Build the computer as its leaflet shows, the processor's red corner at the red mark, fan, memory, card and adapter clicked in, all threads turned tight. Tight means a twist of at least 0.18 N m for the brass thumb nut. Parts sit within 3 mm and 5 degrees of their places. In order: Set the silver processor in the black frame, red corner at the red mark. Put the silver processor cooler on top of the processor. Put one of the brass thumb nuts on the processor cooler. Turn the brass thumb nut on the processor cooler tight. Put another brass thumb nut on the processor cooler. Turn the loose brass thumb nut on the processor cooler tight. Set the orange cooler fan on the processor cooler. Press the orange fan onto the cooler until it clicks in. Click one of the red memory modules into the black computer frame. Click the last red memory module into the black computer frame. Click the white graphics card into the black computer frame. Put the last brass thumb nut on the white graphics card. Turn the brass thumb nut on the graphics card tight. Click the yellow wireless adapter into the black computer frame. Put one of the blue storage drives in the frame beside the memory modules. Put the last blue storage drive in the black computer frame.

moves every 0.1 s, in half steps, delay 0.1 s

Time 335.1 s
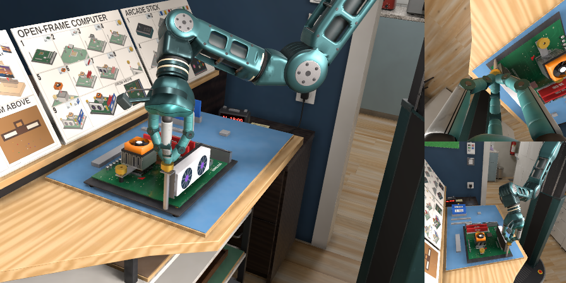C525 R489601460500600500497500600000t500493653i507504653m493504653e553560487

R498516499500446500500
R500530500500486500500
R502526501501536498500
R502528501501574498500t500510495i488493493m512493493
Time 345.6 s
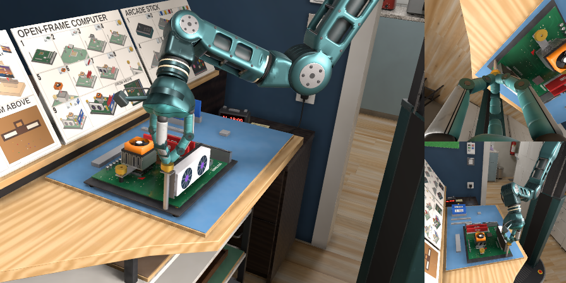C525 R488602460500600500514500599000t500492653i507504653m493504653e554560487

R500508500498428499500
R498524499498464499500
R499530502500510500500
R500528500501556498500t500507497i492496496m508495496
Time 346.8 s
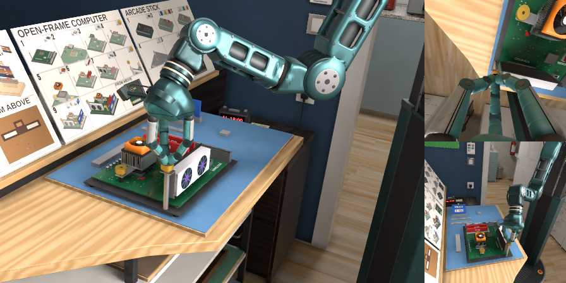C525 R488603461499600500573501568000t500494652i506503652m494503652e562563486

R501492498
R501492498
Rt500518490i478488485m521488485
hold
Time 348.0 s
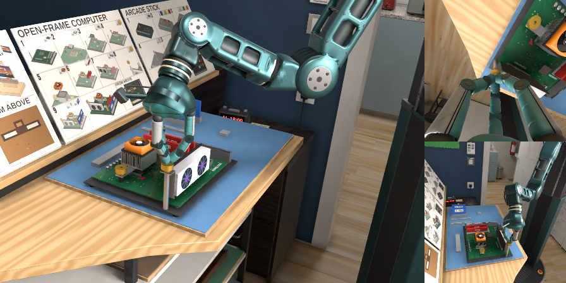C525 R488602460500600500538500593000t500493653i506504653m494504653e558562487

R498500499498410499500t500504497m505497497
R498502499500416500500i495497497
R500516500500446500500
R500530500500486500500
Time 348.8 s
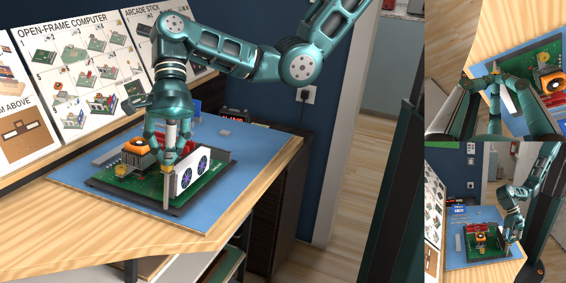C525 R488603460498600499490500599000t500492652i506504652m493504652e550558487

R504526500500598496500
R504526500501598498500m521488486
R505526498501596498500t500518491i479488486
R504522497499590497500
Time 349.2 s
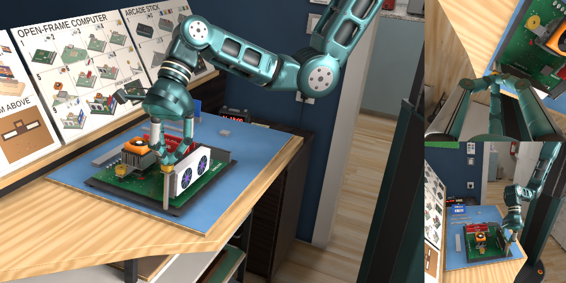C525 R488603461499600500556501583000t500494652i506503652m494503652e560563487

R504508497499558497500
R505494496501524498500
R502492496
Ri478488485m521488485
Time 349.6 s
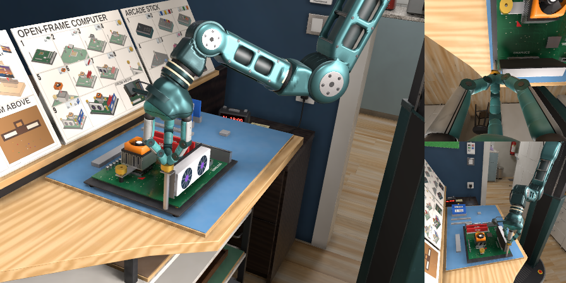C525 R488603460500600500585500552000t500494653i506503653m494503652e564564486

hold
hold
hold
hold
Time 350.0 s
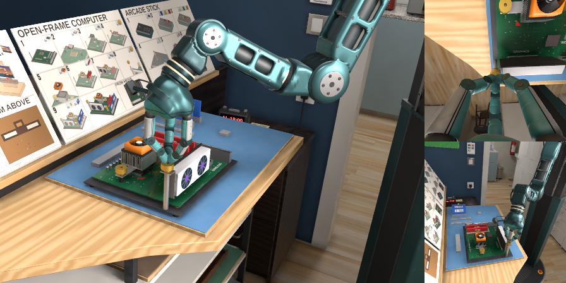C525 R488602460500600500586500552000t500494653i506503653m494503652e564564486

R500500500500462500500
R500500500500424500500t500512493i485491490m515492491
R499500502500406500500t500504497i494497496m506497497
R499500502498406499500i495497497m504497497
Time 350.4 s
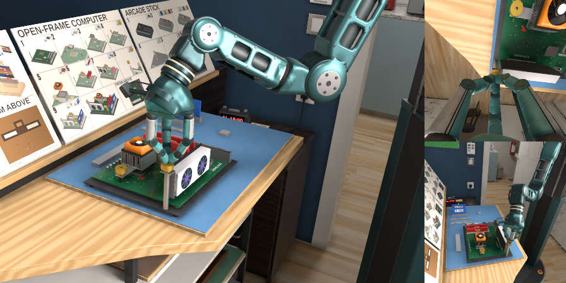C525 R488602460500600500569500572000t500494653i506503653m494503653e562563487

R498500499498406499500t500504497i495497497
R498500499500406500500t500504498i495497497m505497497
R498500499500406500500
R500502500498412499500
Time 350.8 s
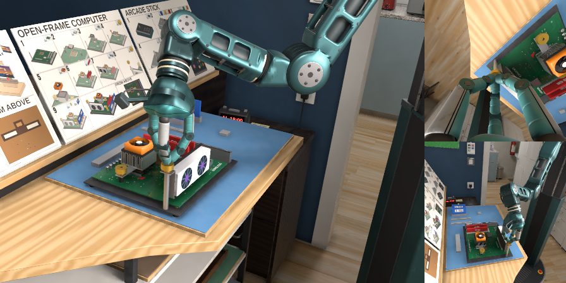C525 R488602460500600500506500600000t500492653i507504653m493504653e553560487

R500516500498444499500
R499530502500486500500
R500528500501536498500
R500528500501576498500t500510495i488493493m512493493
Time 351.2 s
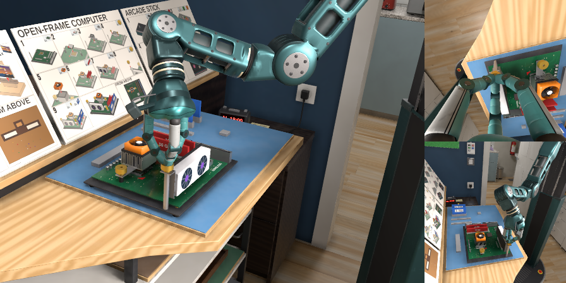C525 R488603460499600499466501594000t500492653i506504653m493504652e547556486

R500528500502594496500t500516491i481489487m519489487
R500528500502598496500t500518490i479488485m521488485
R502526501501598498500i479488485
R502526501501598498500m521488486
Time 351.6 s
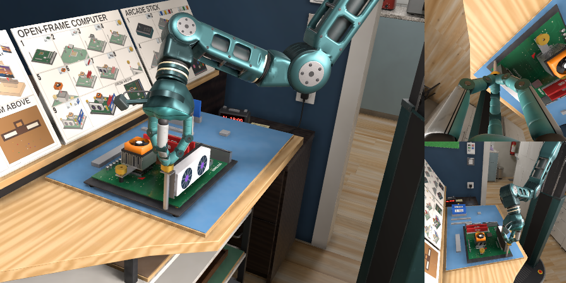C525 R488603460500600500525501597000t500494652i506503652m494503652e555561487

R503526499501598498500t500517491i479488486
R503522499499592497500
R503508499499558497500
R504494497501524498500
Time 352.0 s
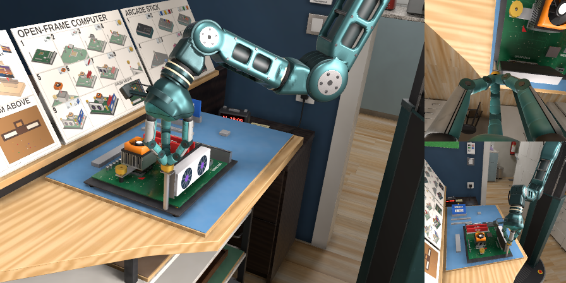C525 R488603461499600499584501555000t500494652i506503652m494503652e564564486

R502492496m521488485
Ri478488485
R502496501t500518490
hold
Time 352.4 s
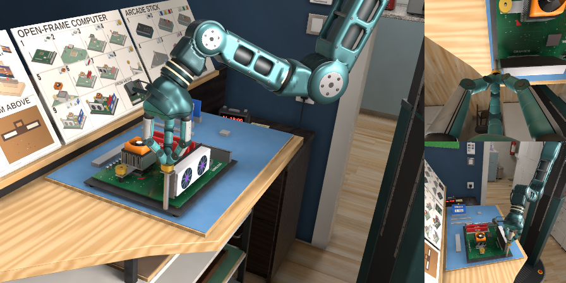C525 R488602460500600500586500551000t500494653i506503653m494503652e564564486

hold
hold
R498500499500462500500
R500500500500422500500t500515491i481489487m518489487
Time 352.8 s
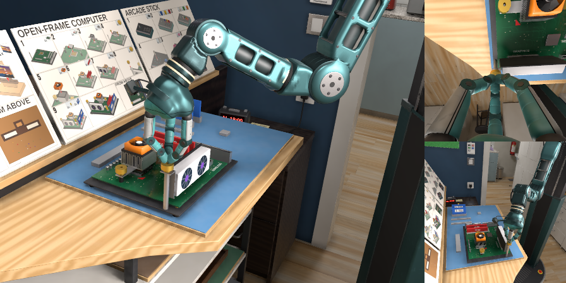C525 R488602460500600500585500553000t500494653i506503653m494503652e564564486

R499500502500406500500t500508496i490494494m510494495
R499500502498404499500t500503498i496497497m504498498
R497500501498404499500
R498500499500406500500
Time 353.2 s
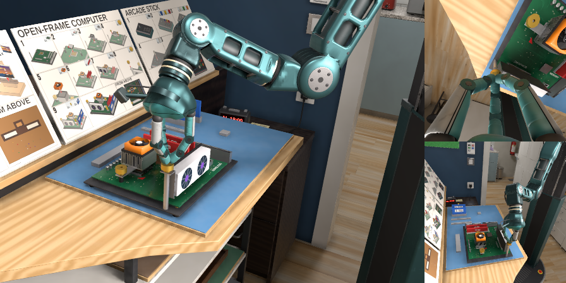C525 R488602460500600500532500595000t500492653i507504653m493504653e555561487

R498500499500406500500i495497497
R500502500498412499500
R500516500498444499500
R500530500500484500500
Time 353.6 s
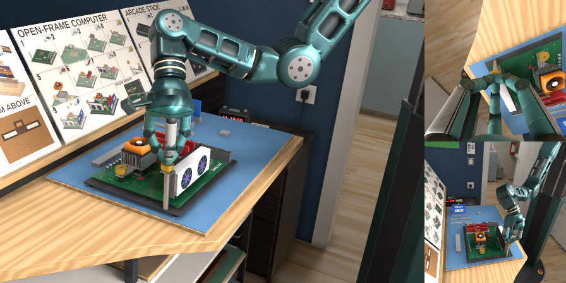C525 R488602460500600500474500597000t500492653i507504653m493504653e548557487

R500528500500534500500
R500528500501574498500t500510495i488493493m512493493
R500528500502592496500t500516491i481489487m519489487
R500528500502596496500t500518490i479488485m521488485
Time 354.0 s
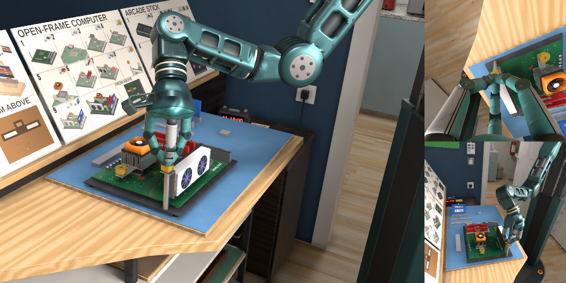C525 R488603460499600499498501600000t500493652i506504652m494504652e553559487

R502526501502596496500i479488485
R502526501501596498500
R502526501501594498500m521488486
R503522499501588498500t500517491i478488486
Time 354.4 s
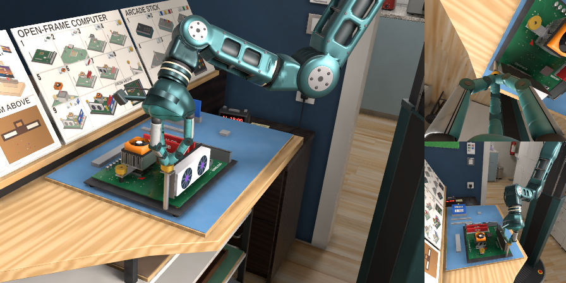C525 R488603460499600500555501584000t500494652i506503652m494503652e560563487

R503508499501558498500
R503494499
R503492499
R500494500
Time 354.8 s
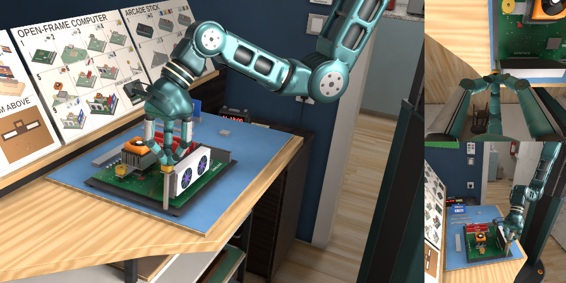C525 R488603460500600500584500555000t500494653i506503653m494503652e564564486

Ri478488484m521488485
hold
hold
R498500499
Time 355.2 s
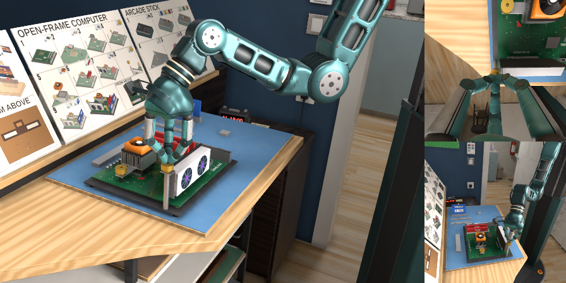C525 R488602460500600500584500555000t500494653i506503653m494503653e564564486

Rt500515491i481489486m518489487
Rt500503496i494496494m506496494
Rt500488499i509505499m491505499
Rt500484500i514508500m486508500
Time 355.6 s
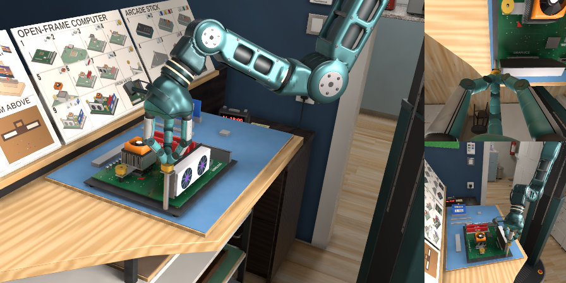C525 R488602460500600500584500554000t500493652i506503653m494503652e564564486

hold
hold
hold
hold
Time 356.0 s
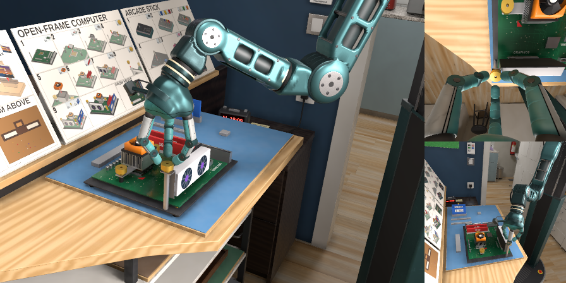C525 R488602460500600500584500554027t500478652i519511652m481511652e564564486

R500500500500486500500
R500500500500458500500t500501500
R500500500498438499500m501500500
R500500500498430499500
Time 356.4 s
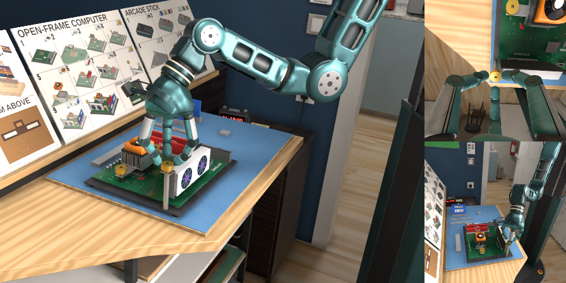C525 R488602460500600500572500570029t500478652i520511653m480511652e562563487

R499502502500444500500
R499506502499472502500
R502512501
R503518499
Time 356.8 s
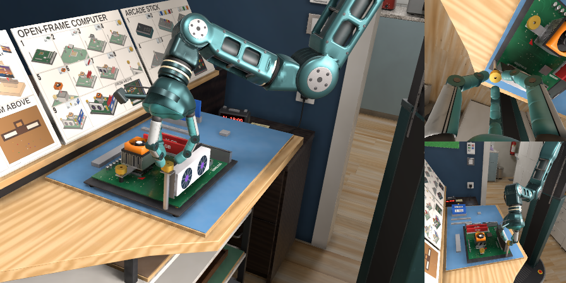C525 R488602460500600500546500589028t500478652i520511653m481511652e559562487

R500518500
R500514500
hold
R500504500
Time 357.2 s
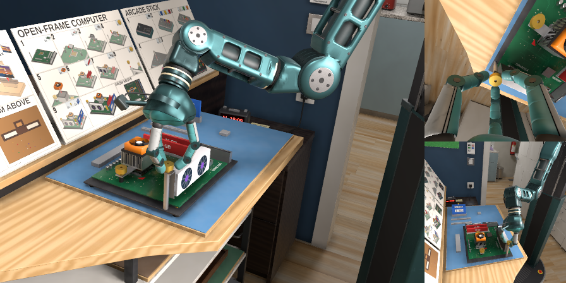C525 R488606460500600499546501589028t500478652i520511653m481511652e560563488

hold
R500500500
hold
hold
hold
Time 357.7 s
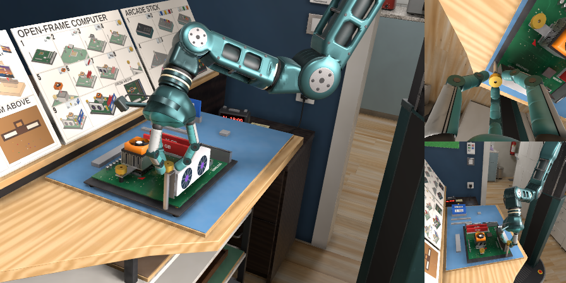C525 R488606460500600499546501589028t500478652i520511653m481511652e560563488

R502500501
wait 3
Rt500505500i495497500m504498500
hold
Rt500505500m504498500
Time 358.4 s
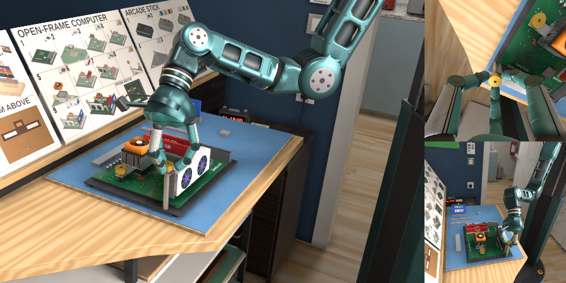C525 R489606460500600499546501589024t500480653i518510653m482510653e560563488

Rt500501500i499499500m501500500
Rt500510495i487493493m512493493
Rt500519489i476486484m523486485
Rt500526484i469482476m531482477
Rm529483479
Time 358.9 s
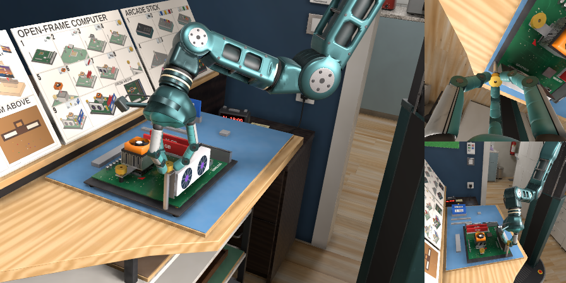C525 R489606460500600499546501589018t500483652i516509652m485509651e560563488

Rt500524486
hold
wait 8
R499498502500518500500
R499498502500552500500
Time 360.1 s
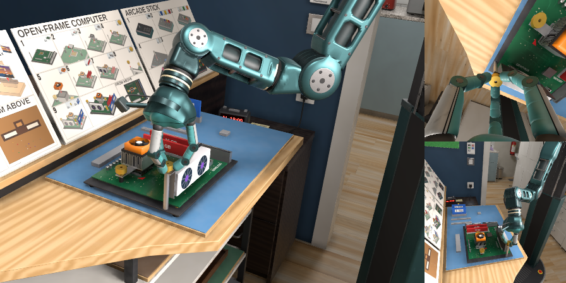C525 R489606460500600499548501588018t500483652i516509652m485509651e560563488

R501498503500576500500
R501498503500586500500
R501498503500568500500
R501498503500536500500
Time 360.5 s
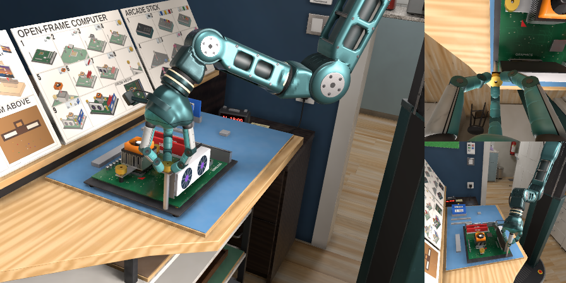C525 R488606460500600500585500552017t500484651i516509652m486508651e565564486

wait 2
Rt500518490i476486484m522488486
Rt500506497i491495496m508496496
Rt500499500i500500501m499500500
Rt500499500i501500500
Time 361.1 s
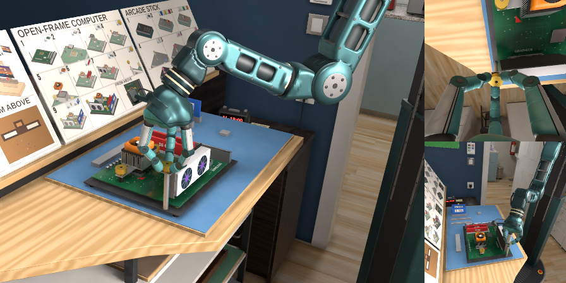C525 R488606460500600499589500545018t500483652i517510652m486508651e566565486

Rt500499500i501501500m499501500
Rt500499499i501501499
hold
Rm500500499
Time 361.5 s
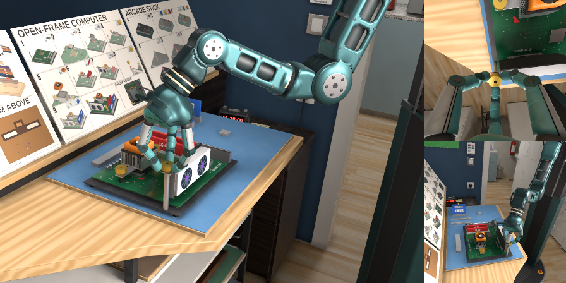C525 R488606461500600500590500544024t500479652i518511652m483510652e566565486

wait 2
Rt500501500
hold
Rt500502500
hold
R500498500500492500500
R502500501500454500500t500502499
R502500501500422500500
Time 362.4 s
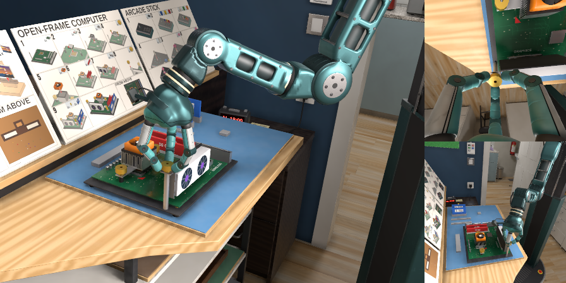C525 R489606460500600500583500556024t500480652i519511652m483510651e565564486

R500500500499438502500
hold
R499500502500496500500
hold
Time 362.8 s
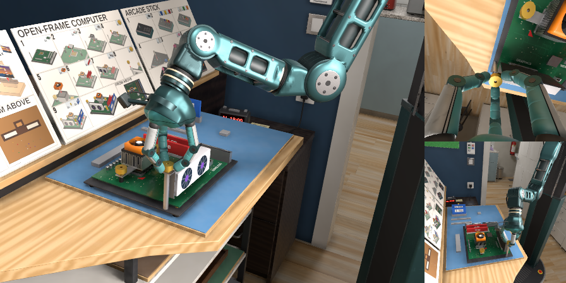C525 R488606460499600500564501576024t500481651i519511652m483510651e563564487

R500498500
Rt500498501i498499500m498501501
Ri496498500
R499500502501500498500t500498501
R500500500i496498500
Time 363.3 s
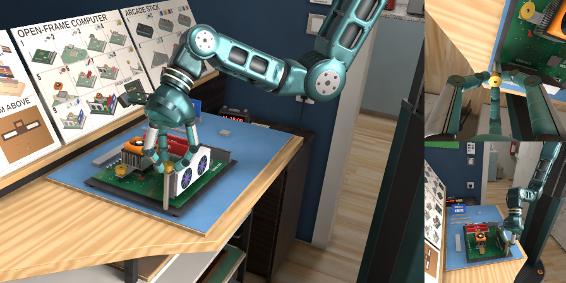C525 R488606461500600500565500576025t500479652i517510652m481511652e563564487

Rt500512495i485492492m515491493
Rt500525487i471483479m530483480
Rt500533478i462478464m538478467
Rt500527484i468481473m531482476
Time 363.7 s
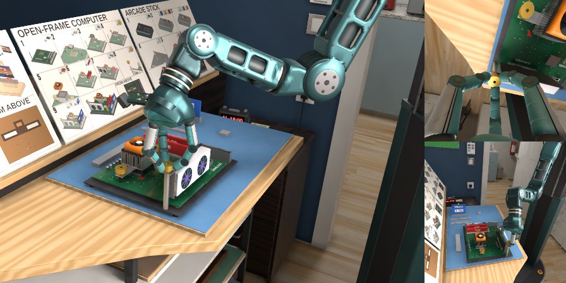C525 R488606461500600500565499576018t500482651i514508651m485509651e563564487

Rt500525485i470482476m529483478
Rt500528483i467481472m532482475
Rt500531479i464479467m535480470
hold
R499498497500508500500
R501498498500544500500
R501498498500576500500
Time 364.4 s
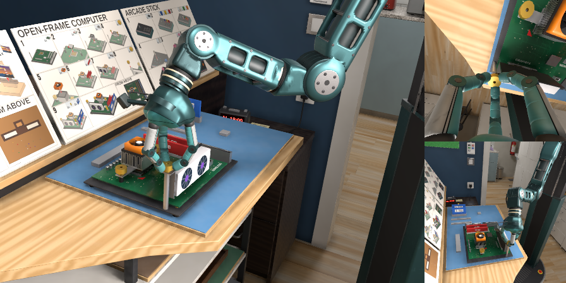C525 R488606461501600500569499573017t500482651i514508651m485509650e564564487

R498498499499562502500
R497498501
R500498504500508500500t500528482m533481472
R502498505500504500500
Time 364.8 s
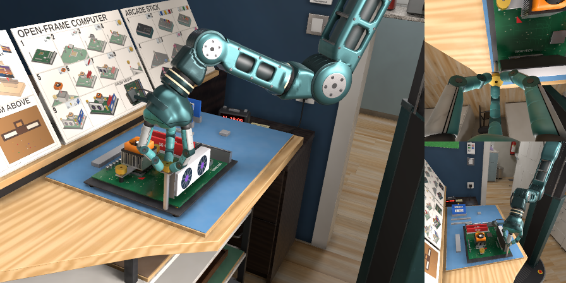C525 R488606460500600500588500547017t500484650i517510651m486508650e565564486

hold
Rt500521487i469481477m527485480
Rt500508497i488493495m510495495
Rt500499500i500500501m500500501
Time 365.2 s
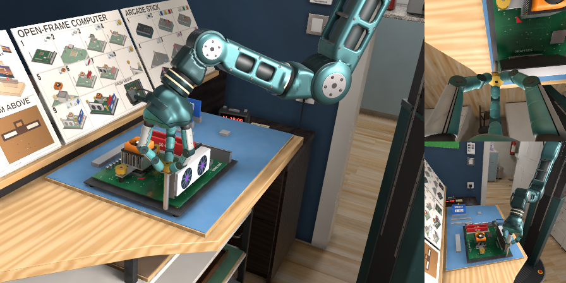C525 R488606460500600500588500547017t500484650i517510652m486508650e565564486

Ri501500500m499500500
R500500504i500500499
hold
hold
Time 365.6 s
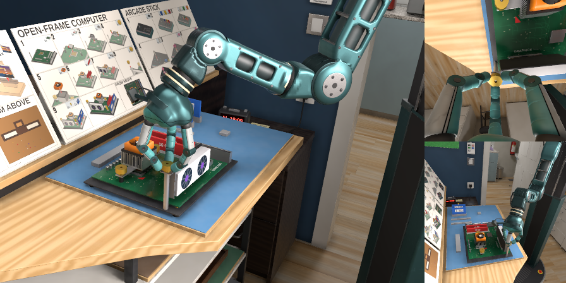C525 R488606460500600500589500546022t500481651i518510652m484509651e566564486

R501496503i499499500m502499499
R501492503t500503499
R501480503m503498499
R501468503t500504498
R502476501m502499499
